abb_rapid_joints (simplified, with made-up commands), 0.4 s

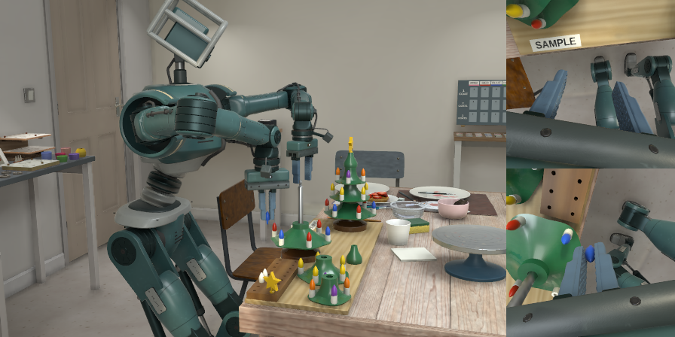R joints 102 46 -110 128 -91 76 -39, 342 -155 147, 0 0 -100, -87 -49 0, 12. L joints 100 51 -100 126 94 -84 55, 356 173 184, 0 0 -100, -33 -94 0, 55. Torso joints 372. Base. Camera 787 -1558 535, -32 93 -18, 95 32 -2
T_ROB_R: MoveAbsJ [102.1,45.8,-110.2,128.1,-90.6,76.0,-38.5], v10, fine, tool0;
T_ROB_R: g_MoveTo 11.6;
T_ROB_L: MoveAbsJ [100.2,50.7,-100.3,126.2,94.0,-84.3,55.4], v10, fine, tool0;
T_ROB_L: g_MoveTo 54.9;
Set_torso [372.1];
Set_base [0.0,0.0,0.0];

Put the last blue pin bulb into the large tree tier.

T_ROB_R: MoveAbsJ [102.1,28.5,-103.8,120.6,-85.0,77.7,-37.1], v300, fine, tool0;
T_ROB_R: g_MoveTo 7.6;
T_ROB_L: MoveAbsJ [100.4,50.7,-100.1,126.2,94.4,-84.5,55.3], v10, fine, tool0;
Set_torso [370.1];
